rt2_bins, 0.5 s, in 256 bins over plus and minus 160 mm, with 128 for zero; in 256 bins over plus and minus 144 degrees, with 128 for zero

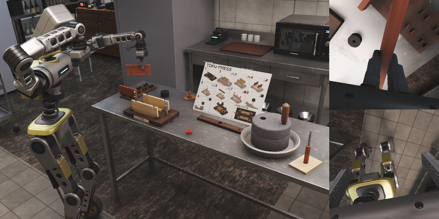R 302 -157 1261, 0 0 -100, 0 -100 0, 110. L 394 503 1063, 0 0 -100, -5 100 0, 11. Base. Camera 961 -1462 1760, -19 87 -45, 98 19 -6

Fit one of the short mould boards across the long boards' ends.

0 128 128 128 128 128 128 0 145 63 130 128 128 146 254 128 128 128
